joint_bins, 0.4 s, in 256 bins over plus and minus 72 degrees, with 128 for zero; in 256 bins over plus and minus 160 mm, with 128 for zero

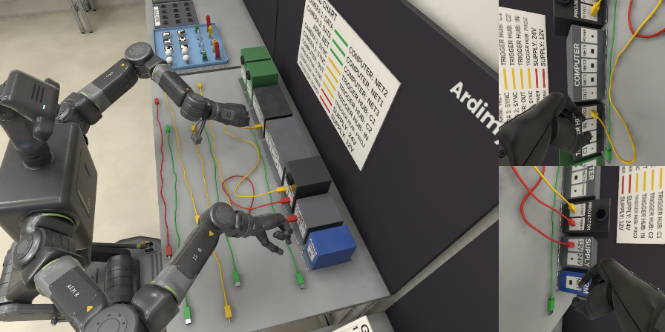R joints 123 52 -117 109 46 -57 22, 609 -288 982, 45 -56 -70, 79 61 3, 10, tips 15 29 124, 16 65 125, 6 43 74, -10 40 66, -22 40 59. L joints 111 41 -100 108 42 -77 29, 602 212 985, 39 60 -70, -86 51 -3, 10, tips 15 -29 124, 15 -65 125, 6 -43 74, -10 -41 66, -22 -39 60. Torso joints 214. Base. Camera 430 -623 1777, 15 61 -78, 97 -23 0

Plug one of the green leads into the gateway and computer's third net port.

125 120 126 118 125 109 147 25 128 128 128 128 128 128 128 128 128 128 128 128 128 128 128 126 136 124 118 124 126 133 27 128 128 128 128 128 128 128 128 128 128 128 128 128 128 128 128 128 128 128
